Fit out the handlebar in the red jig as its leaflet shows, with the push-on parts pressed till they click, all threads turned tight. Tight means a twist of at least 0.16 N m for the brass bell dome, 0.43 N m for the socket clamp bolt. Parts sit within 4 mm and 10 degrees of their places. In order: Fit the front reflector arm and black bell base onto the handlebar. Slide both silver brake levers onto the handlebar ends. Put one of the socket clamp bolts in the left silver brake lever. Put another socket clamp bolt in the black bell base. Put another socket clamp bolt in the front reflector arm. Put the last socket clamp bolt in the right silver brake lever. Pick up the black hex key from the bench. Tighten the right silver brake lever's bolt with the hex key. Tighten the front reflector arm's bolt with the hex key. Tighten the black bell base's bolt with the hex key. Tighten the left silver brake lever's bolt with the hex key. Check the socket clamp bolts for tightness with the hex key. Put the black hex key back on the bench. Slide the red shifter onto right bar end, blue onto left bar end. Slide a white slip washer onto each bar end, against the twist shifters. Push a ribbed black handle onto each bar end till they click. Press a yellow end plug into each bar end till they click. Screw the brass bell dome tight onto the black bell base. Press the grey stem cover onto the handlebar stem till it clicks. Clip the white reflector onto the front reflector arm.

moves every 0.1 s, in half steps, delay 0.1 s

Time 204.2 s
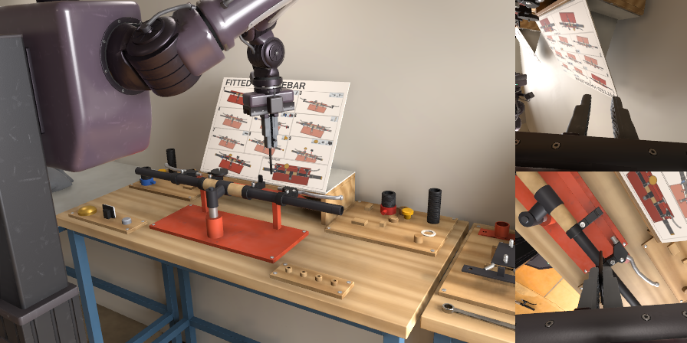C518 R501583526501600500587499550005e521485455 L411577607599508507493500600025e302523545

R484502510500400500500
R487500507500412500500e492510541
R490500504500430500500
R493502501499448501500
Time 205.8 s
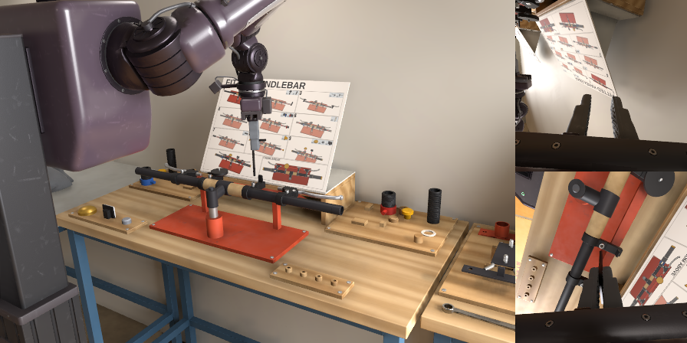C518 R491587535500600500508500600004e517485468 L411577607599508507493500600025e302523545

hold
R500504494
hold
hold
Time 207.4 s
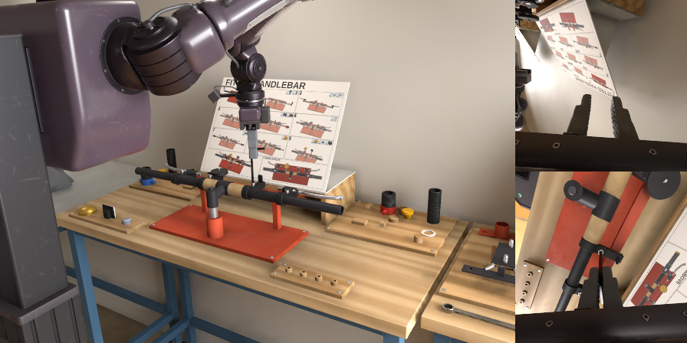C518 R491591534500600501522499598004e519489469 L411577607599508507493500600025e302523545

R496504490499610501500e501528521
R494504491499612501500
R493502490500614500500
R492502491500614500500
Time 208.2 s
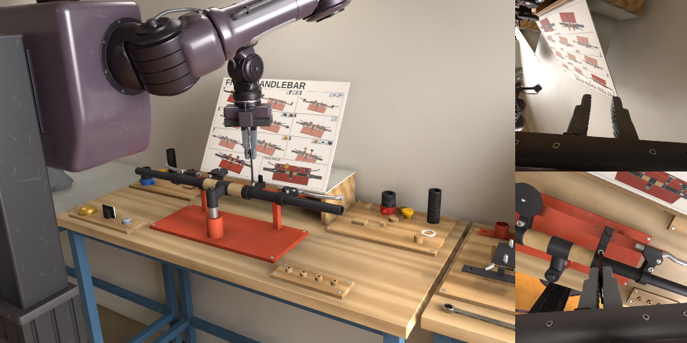C518 R489591533500600500593500464004e522497469 L411577607599508507493500600025e302523545

R494502500499614501500
R494502500499614501500e488506528
R497504500500612500500
R497502500500612500500e488504525
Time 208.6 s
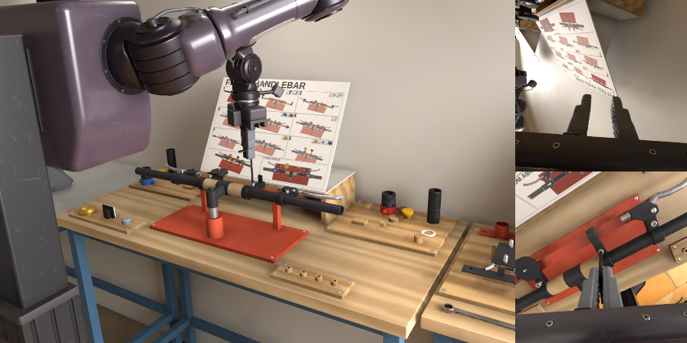C518 R488591534500600500534500406004e522497470 L411577607599508507493500600025e302523545

R499502501500614500500e487500524
R500502500500614500500
R501502501500614500500e490512527
R503502500499614501500e488504525
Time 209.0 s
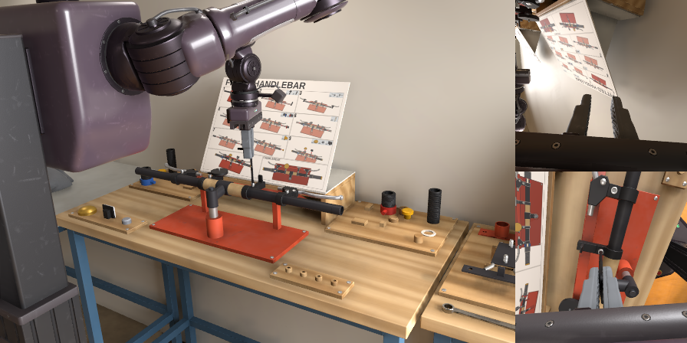C518 R488591536500600500450500413004e521497471 L411577607599508507493500600025e302523545

R503502500500612500500
R504502499500614500500e490506521
R506504497500614500500
R504504496500612500500e493506518
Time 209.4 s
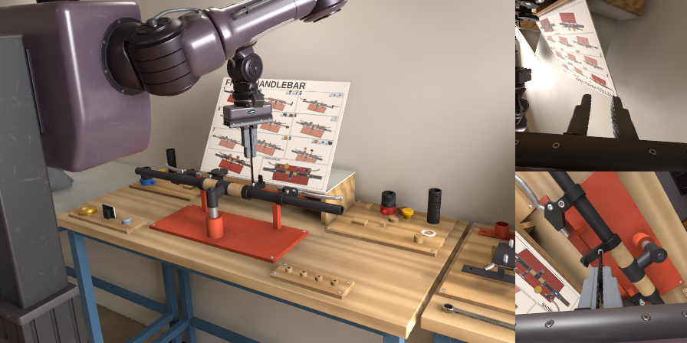C518 R489592536500600500404500471004e521497471 L411577607599508507493500600025e302523545

R506502494500614500500e493504518
R506502494500606500500e496512518
R504492496500558500500e494508517
R500482497500500500500
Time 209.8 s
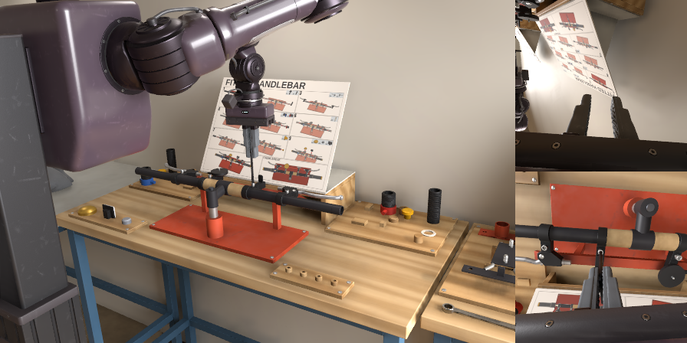C518 R490591536500600500412500548004e522498470 L411577607599508507493500600025e302523545

R497478500500444500500
R494484497500404500500
R493492496500390500500e480480522 L499500496
R494498494500388500500e478478524
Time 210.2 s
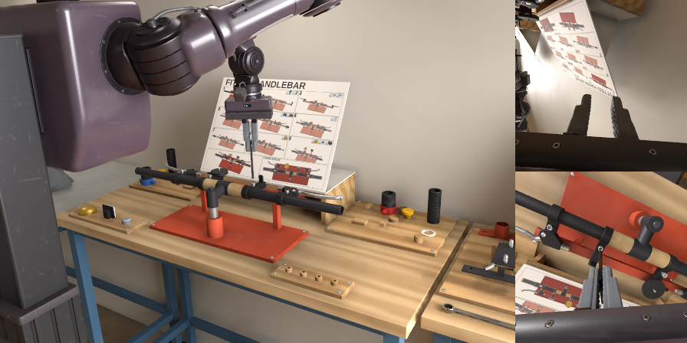C518 R489588537500600500400500500004e521495470 L411577607599508507493500600025e302523545

R493502493500386500500e484492524
R493504493501384501500e487498521
R496502490500386500500e484492521
R496500490500386500500e481486521
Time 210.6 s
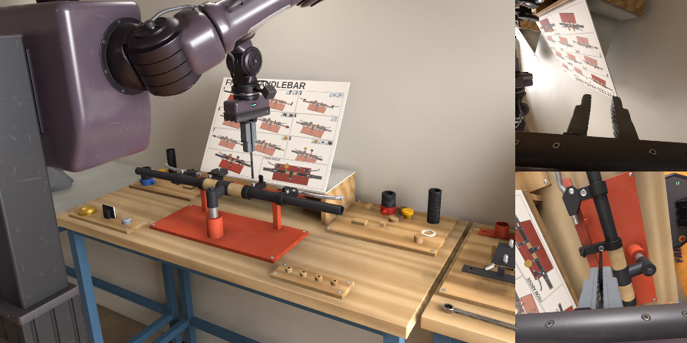C518 R488588536500600500444500417004e518489470 L412577607599508507493500600025e302523545

R496502490500386500500e481484521
R497502489500386500500e481488521
R500502489501386501500e481486518
R500502489501386501500e488496517
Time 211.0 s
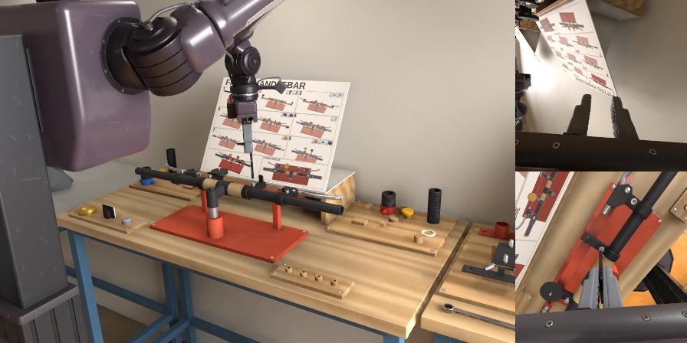C518 R488588535500600500528500404004e515484470 L411577607599508507493500600025e302523545

R503500489500386500500e493504518
R504502490500386500500e496512518
R504502493500386500500e497512520
R504502493500386500500e501516518
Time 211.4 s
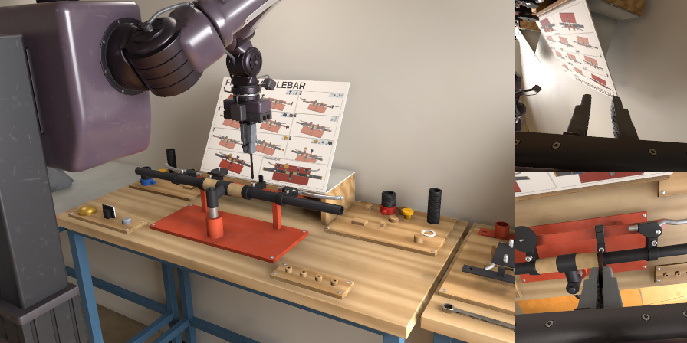C518 R489588534500600500591500459004e515484469 L412577607599508507493500600025e302523545

R504502493501386501500e497512520
R506502494501386501500e497514520
R504502496500384500500e494508523
R504502496500386500500e494514525
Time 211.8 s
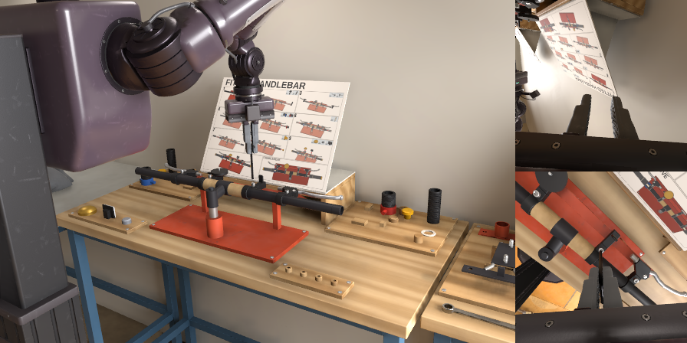C518 R490588533500600500594500534004e516484468 L411577607599508507493500600025e302523545

R504502499500386500500
R503502500500386500500e490506527
R501500501501386501500e495516527
R500502500500394500500
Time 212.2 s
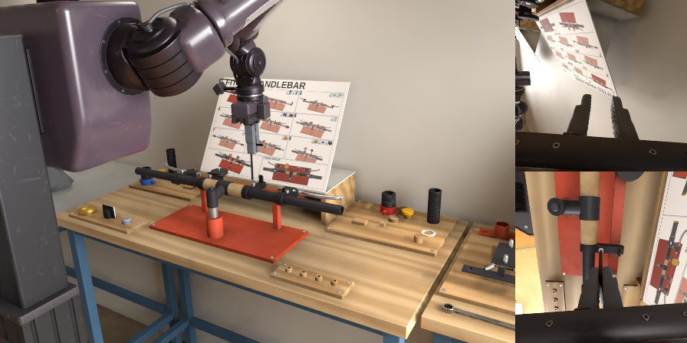C518 R491588534500600500524500597004e516484468 L411577607599508507493500600025e302523545

R501502499500434500500
R500500497500476500500e494512525
hold
hold
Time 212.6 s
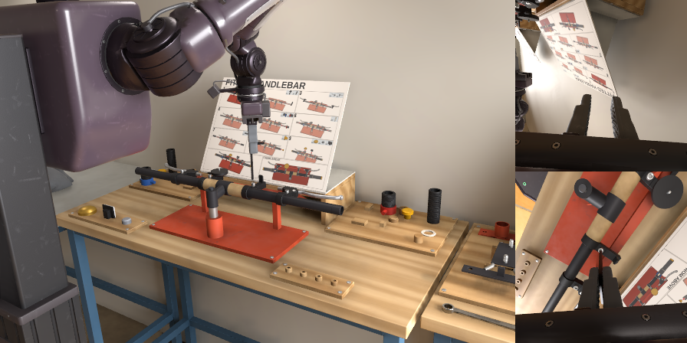C518 R491588535500600500495500600004e516484469 L411577607599508507493500600025e302523545

R500508494
R500516494
R500518494
R499516496
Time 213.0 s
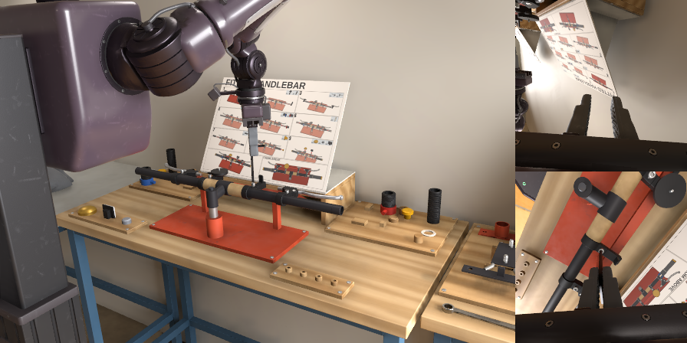C518 R491591535500600500495500600004e516485470 L411577607599508507493500600025e302523545

R499510496
hold
hold
R500504492500548500500
R497504489500598500500
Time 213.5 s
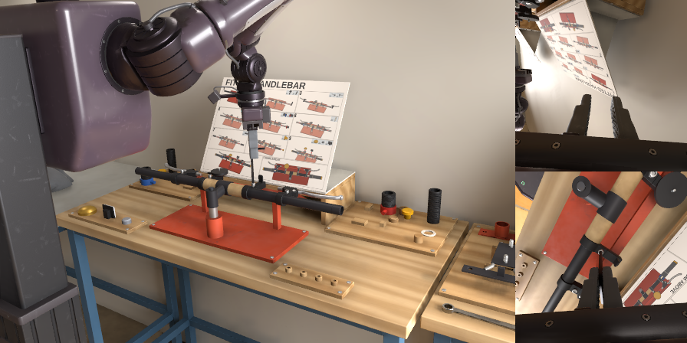C518 R491592535500600500495500600004e516486470 L411577607599508507493500600025e302523545

R497504489500616500500
R496504490500616503500e505530517
R494504491500618503500
R492504491500618500500
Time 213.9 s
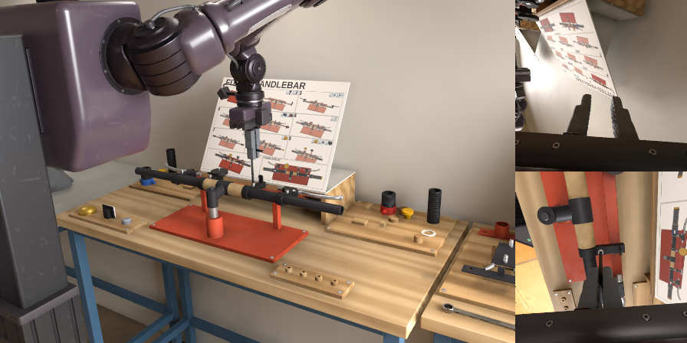C518 R490592533500600500576500566004e520492469 L412577607599508507493500600025e302523545

R493504493500616500500
R492504494499616501500
R493504496499618501500e498528524
R492504497500618500500e493512524
